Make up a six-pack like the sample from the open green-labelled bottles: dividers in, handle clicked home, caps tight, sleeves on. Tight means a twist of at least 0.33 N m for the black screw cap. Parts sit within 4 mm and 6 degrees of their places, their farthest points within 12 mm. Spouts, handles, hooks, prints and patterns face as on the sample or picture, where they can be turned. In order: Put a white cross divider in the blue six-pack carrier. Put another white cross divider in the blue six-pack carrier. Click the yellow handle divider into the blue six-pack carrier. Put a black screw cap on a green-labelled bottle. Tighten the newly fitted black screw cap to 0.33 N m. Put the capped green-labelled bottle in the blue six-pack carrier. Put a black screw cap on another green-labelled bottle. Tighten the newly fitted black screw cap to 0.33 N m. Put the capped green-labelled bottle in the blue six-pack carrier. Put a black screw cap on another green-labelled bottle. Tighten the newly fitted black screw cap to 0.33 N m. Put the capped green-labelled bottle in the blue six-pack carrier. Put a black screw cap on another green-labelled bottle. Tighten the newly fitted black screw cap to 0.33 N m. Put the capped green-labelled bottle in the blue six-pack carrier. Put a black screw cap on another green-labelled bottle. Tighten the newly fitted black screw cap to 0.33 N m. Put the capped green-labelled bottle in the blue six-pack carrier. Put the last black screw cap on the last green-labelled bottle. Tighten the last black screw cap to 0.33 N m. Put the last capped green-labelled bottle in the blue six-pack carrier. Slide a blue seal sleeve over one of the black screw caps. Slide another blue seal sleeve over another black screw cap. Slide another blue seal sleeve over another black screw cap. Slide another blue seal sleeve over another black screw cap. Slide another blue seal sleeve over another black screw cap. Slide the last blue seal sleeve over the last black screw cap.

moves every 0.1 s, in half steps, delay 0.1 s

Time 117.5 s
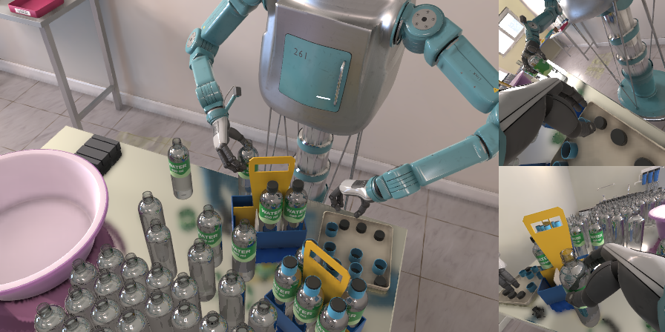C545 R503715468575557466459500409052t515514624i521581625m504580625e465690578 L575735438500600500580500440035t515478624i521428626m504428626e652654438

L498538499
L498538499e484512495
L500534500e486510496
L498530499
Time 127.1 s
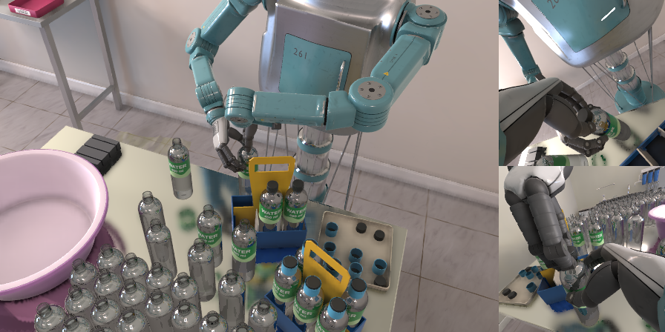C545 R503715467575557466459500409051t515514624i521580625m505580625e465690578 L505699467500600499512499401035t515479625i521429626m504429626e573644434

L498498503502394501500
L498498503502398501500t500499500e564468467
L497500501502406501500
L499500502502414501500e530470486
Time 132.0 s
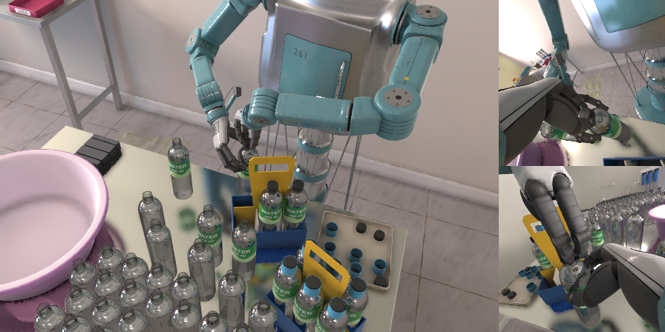C545 R503716468574557466458500409051t515514624i521580625m504580625e465690578 L504699467500600500536500407019t521471624i519435626m504439625e578644431

L500498500500552500500
L500500500498550499500t492473490
L499500502498550499500
L499498502500552500500t490473490e454492532
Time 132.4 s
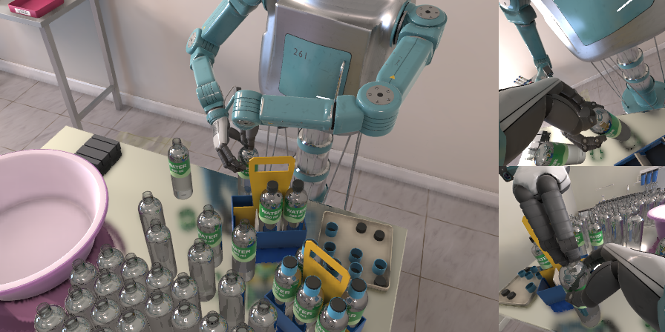C545 R503716468574557465458499409051t516514624i521580625m504579625e465690578 L504699467500600500501500400018t522471624i521436626m504439624e569645437

L501498503500548500500
L502498501499530502500
Lt486474489
Rt499530493m501492499
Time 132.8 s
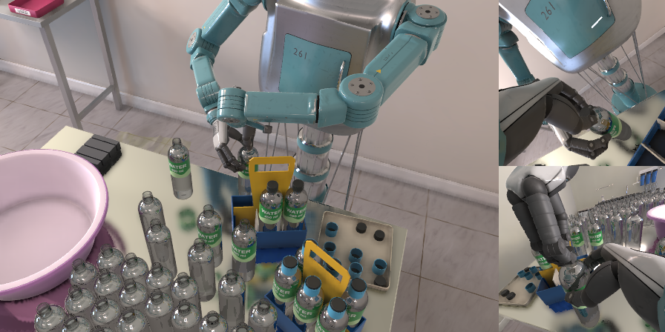C545 R503716468574557465458499409051t517514624i521580625m504579625e466690578 L504699467499600501476501403017t524470624i521436626m504440624e564644440

L500500500
Lt484474489m501504498
hold
Rt498529493i499484498 Lt491481494i499515495m500503499
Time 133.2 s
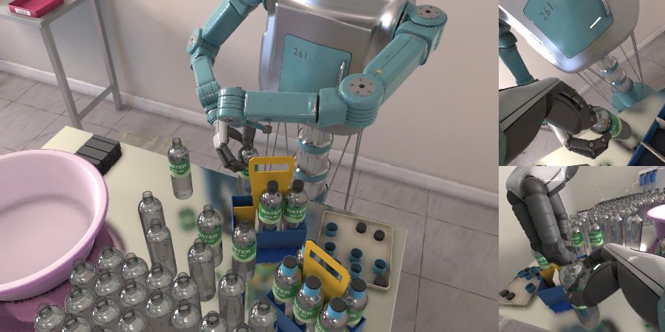C545 R503716468574557465457499409051t517514624i521580625m504579625e466690578 L504699467499600501476500403017t524470624i521436626m504440624e564644441

Rt497528494i500485498 Lt496495499i500505499m500501500
R501500498t498519497i500489499m501495499 Lt500501500i500499500m500499500
Rt500505500i500497500m500498500 Lt499501500m500498500
R500502500t501500500i500501500m500500499 Lt498502500i500498500m500497500
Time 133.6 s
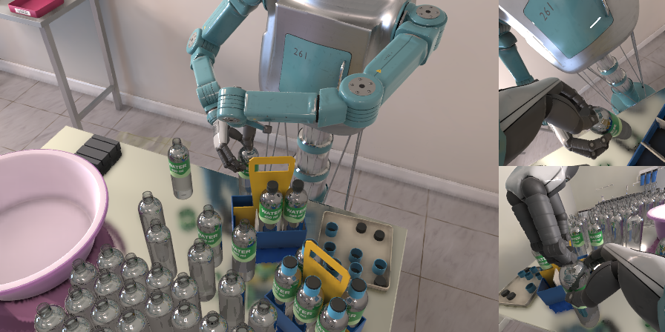C545 R503716467574557465458500409052t516513624i521580625m505580625e465690578 L504699467499600501476500403019t527472624i521434626m504439624e564644441

Rt501499500i500501500m500501500 Lt498502500i500498500m500497500
Rt501499500i500502500m500502500 L500500500500494500500t496506500i500493499m501492500
Rt500499500i500502500m500502500 L501500498500466500500t492511500i500492499m501489500
R500500500t500494499i500506500m500506500 L504498498500436500500t492507500e556498457
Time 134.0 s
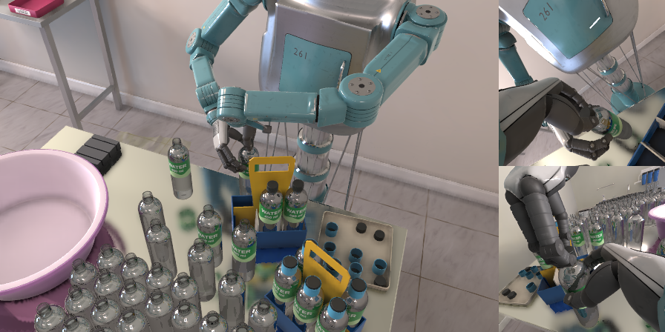C545 R503716467575557466459500409057t517510625i521583625m505582625e465690578 L504699467499600500480500402030t524476624i521430626m504433624e566644439

Rt499490499i500511500m500511500 L506498499500424500500t494503500m500495501
Rt498491500 L504498500500428500500
Rt498496500i500504500m500505500 L501498503502456501500t498500500
Li500501500
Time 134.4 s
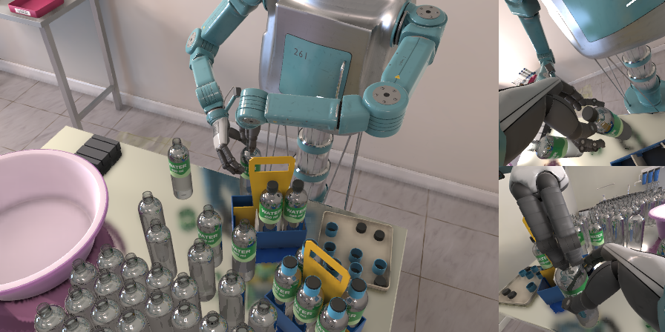C545 R503716467575557466459500409077t516501624i521593625m505592625e465690578 L505698467500600499529499404041t516481624i521425625m504426625e578644431

L500500500
L500500500501500498500
hold
L500500500500500500500
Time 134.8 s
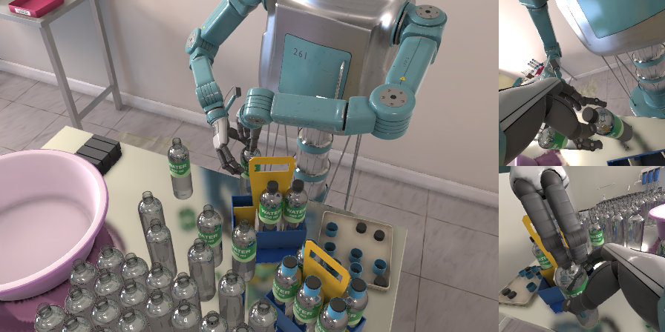C545 R503716467575557466459500409077t515501624i521593625m505592625e465690578 L505698467500600500532500405040t515481624i521426625m504425625e578644431

hold
hold
R490498505 L504500500t500497500i500503500m500503500
R474496512 L508500498i500502500m500501500
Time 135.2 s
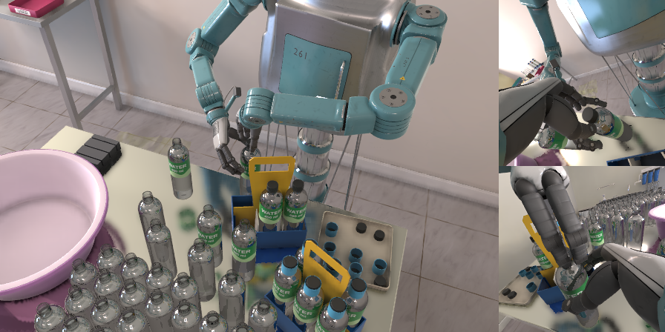C545 R503716468575557466459500409077t515501624i521593625m505592625e464689578 L505698467499600500532500405040t515481624i521426625m504426625e579644431

R452490524 L510500499t500490499i500506499m500503499
R434482536 L508500498t500497500i500504500m500504500
R427468551 Lt500497500i500504500m500505500
R429458559 L503500499t500498501i500503501
